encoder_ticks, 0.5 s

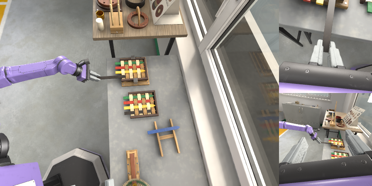R joints 150 65 61 137 -8 -10 121, 371 -3 436, 30 95 -7, 92 -27 30, 94. L joints 121 104 47 104 85 48 -39, 496 493 36, 62 -24 -75, -35 -94 1, 17. Torso joints 587. Camera 491 31 851, 22 30 -93, 89 -45 7
3759,2789,2743,3612,1958,1937,3424,94,3427,3231,2581,3227,3017,2590,1606,17,587

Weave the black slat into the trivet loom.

3759,2789,2744,3612,1958,1937,3423,94,3414,2982,2498,3107,3193,2439,1685,0,587
